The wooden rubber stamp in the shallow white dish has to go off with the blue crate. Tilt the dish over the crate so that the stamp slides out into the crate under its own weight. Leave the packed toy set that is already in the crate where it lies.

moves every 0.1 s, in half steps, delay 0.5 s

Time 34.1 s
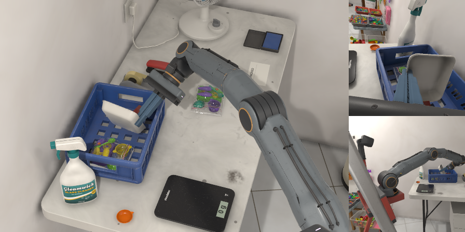C546 R468839568437553442428489568001e556774516

hold
hold
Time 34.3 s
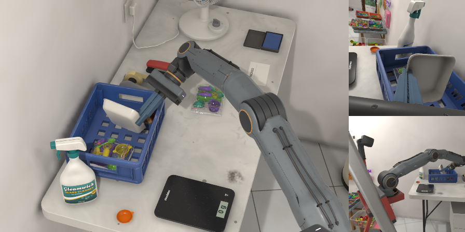C546 R469839568437550441428489568001e556777517

hold
hold
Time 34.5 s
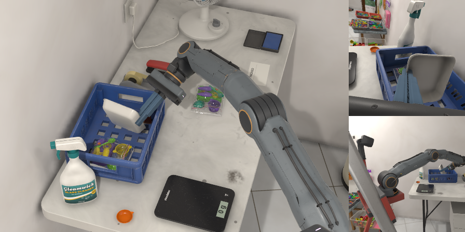C546 R469839568437550441428489568001e556777517

R496504492510500495500
R494512487521500488500
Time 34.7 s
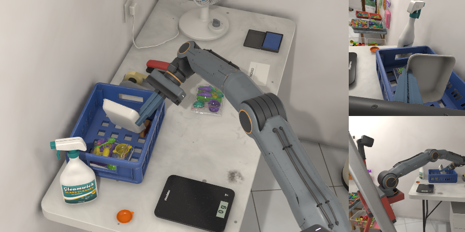C546 R469839568437550441428489568001e556777517

R490516484533500483500
R494524487538500479500
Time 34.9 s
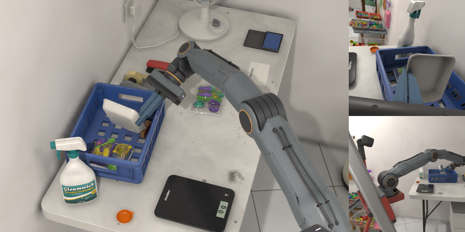C546 R469839568437550441428489568001e556777517

R494520487544500476500
R497518491544500476500
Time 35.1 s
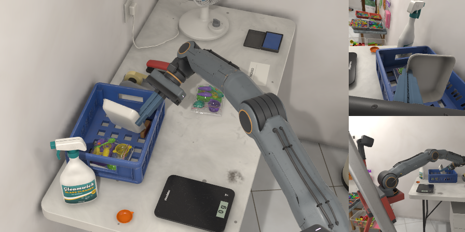C546 R469839568437551442428489568001e556777517

R496502492544500476500
R497490495544500476500
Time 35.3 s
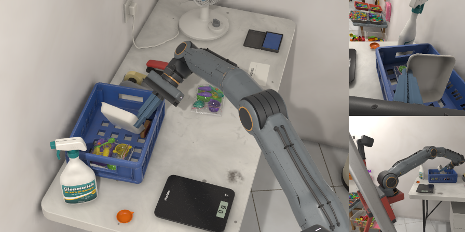C546 R467841567440559447427487567001e555771515

R499476497544500476500
R501468498544502476500
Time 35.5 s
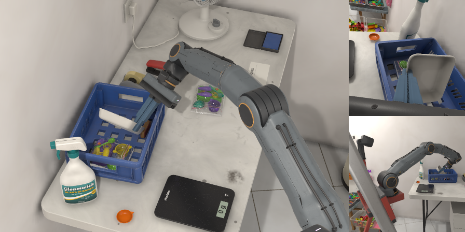C546 R467843565445571456426482565001e554762509

R499466497543502478500
R501468498543500478500
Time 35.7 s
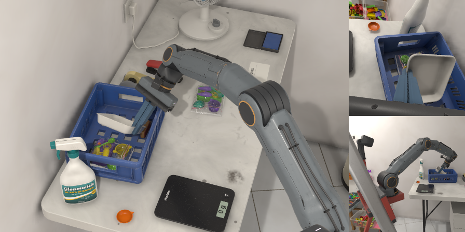C546 R466845564452582469424479561001e553754503

R510478501542500476500
R524484504539500477500
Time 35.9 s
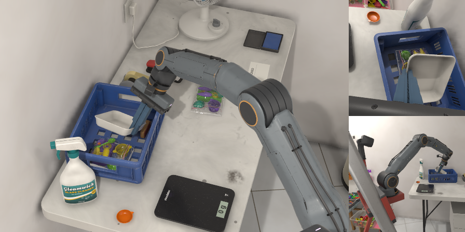C546 R466844564459589482422476558001e552746496

R559490507525498487500
R594490510510494495500
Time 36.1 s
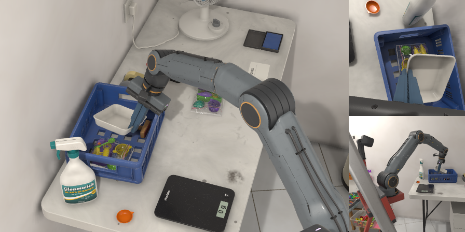C546 R466840563467594497420473554001e551739489

R614494512503494499500
R613498510500494500500
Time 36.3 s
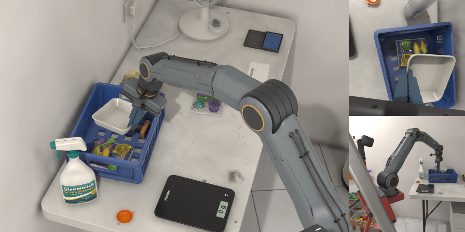C546 R466837563474596512418472549001e551734482

R613500510498494499500
R613502510499494497500
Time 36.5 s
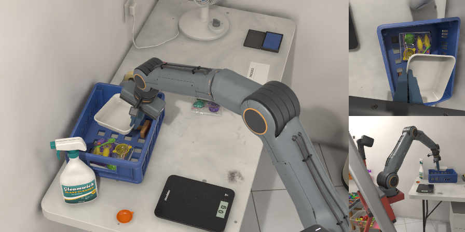C546 R470835564481595525415471545001e551731476

R613500510501494498500
R613500510501494498500
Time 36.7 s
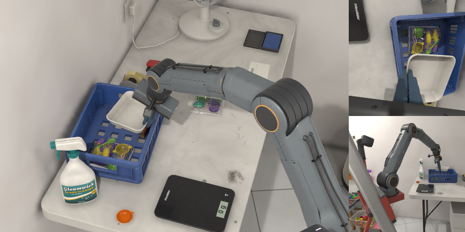C546 R481835565481595527414471542001e556726474

R613504510501494498500
R608514510500494500500
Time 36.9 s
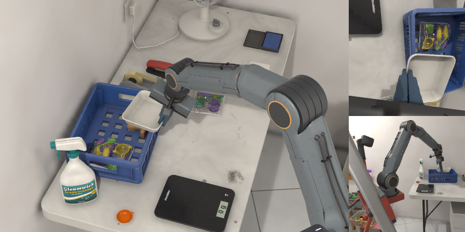C546 R493834566480594526413471540001e563722472

R604534511500494500500
R594556510499494497500
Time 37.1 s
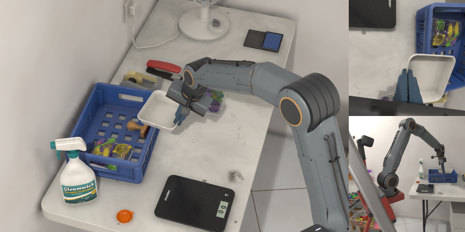C546 R505835567480595525412471538001e569719470

R573576507499494497500
R553592505501496498500
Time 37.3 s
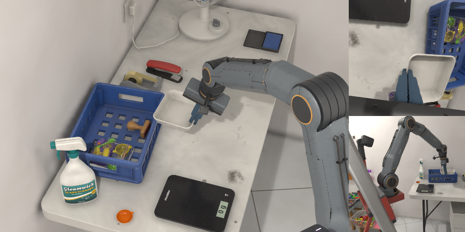C546 R518835568479595525411471536001e575717469

R528598503501496498500
R508592502
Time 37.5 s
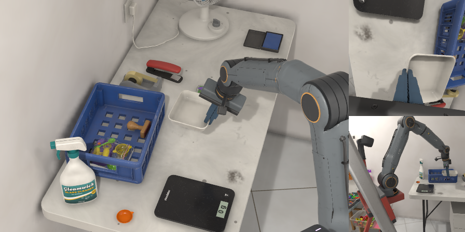C546 R529837569478594525411470534001e579715468

R502574501
R500552500
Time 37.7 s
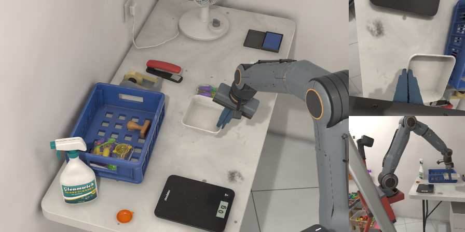C546 R539844569478595524410471531001e582715470

R500532500
R500520500
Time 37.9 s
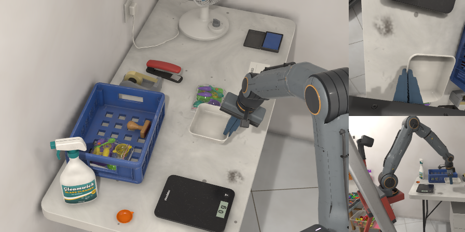C546 R544854570478595523409471530001e583718475

R500508500
hold
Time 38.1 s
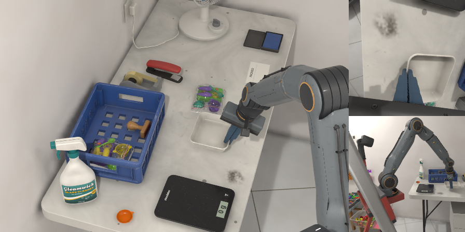C546 R544864570478595523409472529001e582721481

hold
R500500500500500500525
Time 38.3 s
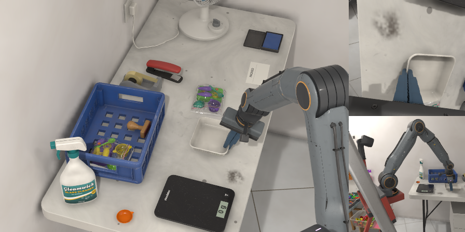C546 R544869570478595523409472529001e581724484

hold
hold
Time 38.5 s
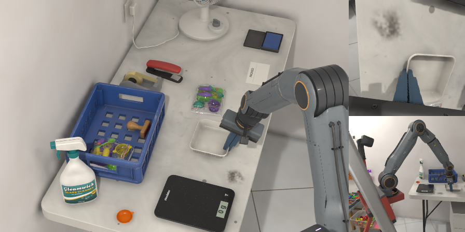C546 R544871570478595523409472529001e580725486

hold
hold
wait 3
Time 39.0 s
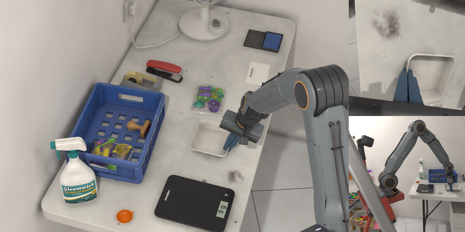C546 R544871570478595523409472529001e580725486

R505490497
R512470496
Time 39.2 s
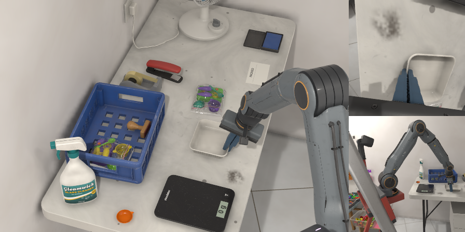C546 R544871570478595523409472529013e580725486

R516444495500500500505
R521426494
